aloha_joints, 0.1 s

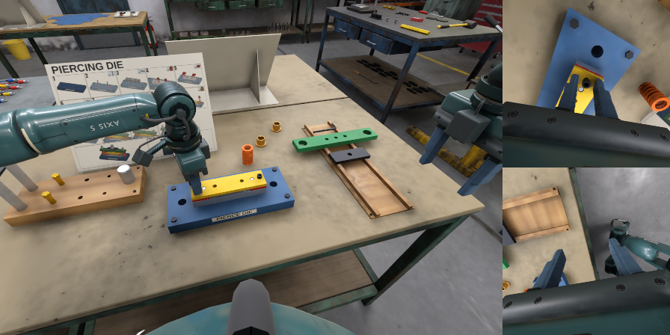R joints 126 70 -113 113 -75 96 -63, 388 -331 212, -1 -1 -100, -97 -26 1, 68. L joints 85 34 -90 96 -94 88 0, 478 133 82, 0 0 -100, 88 47 0, 24. Torso joints 368. Base. Head 0 43. Camera 112 0 481, 73 0 -68, 0 -100 0
[1.492, 0.599, -1.567, 1.667, -1.639, 1.534, -0.007, 0.22, 2.197, 1.218, -1.979, 1.979, -1.307, 1.674, -1.106, 0.61, 0.368, 0.000, 0.000, 0.000, -0.001, 0.752]

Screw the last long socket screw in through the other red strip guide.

[1.480, 0.599, -1.552, 1.669, -1.649, 1.543, 0.464, 0.22, 2.197, 1.218, -1.979, 1.979, -1.307, 1.674, -1.106, 0.61, 0.368, 0.000, 0.000, 0.000, 0.000, 0.752]
